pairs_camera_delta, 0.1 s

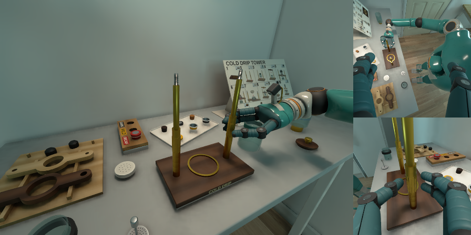R 147 28 375, -95 30 -3, -16 -41 90, 31, tips 0 -24 146, 12 23 147, -12 24 147. L -125 -367 16, 69 68 24, 9 25 -96, 126, tips 0 75 145, 12 -74 147, -12 -74 147. Base. Head -9 24. Camera 1053, 0 -91 -41

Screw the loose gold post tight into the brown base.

R: position x=+0 y=+0 z=+0 grip=-9 thumb thumb_x=+0 thumb_y=+5 thumb_z=+0 index index_x=+0 index_y=-5 index_z=+0 middle middle_x=+0 middle_y=-5 middle_z=+0 | L: position x=+0 y=+0 z=+0 | base forward=+0 left=+0 turn_left=+0.0
